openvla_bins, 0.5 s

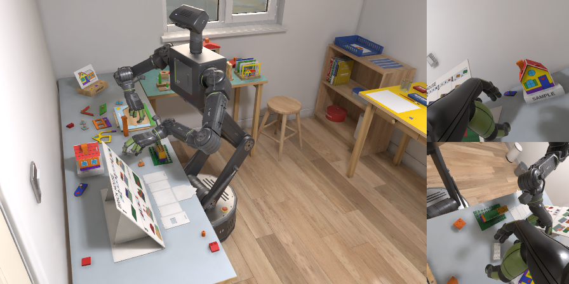R -404 -131 1843, -26 74 62, 71 59 -40, 54, tips 15 12 124, 24 81 125, 6 81 125, -10 40 66, -22 40 59. L -389 50 1680, -57 77 28, 62 17 77, 54, tips 15 -12 124, 23 -81 126, 7 -81 125, -10 -40 66, -21 -39 59. Base. Camera 1109, 3 -83 -56

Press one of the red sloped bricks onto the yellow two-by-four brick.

60 138 126 83 161 155 143 128 128 128 128 128 128 128 128 128 128 128 128 128 128 128 128 128 128 128 128 128 144 128 128 128 128 128 128 128 128 128 128 128 128 128 128 128 128 128 128
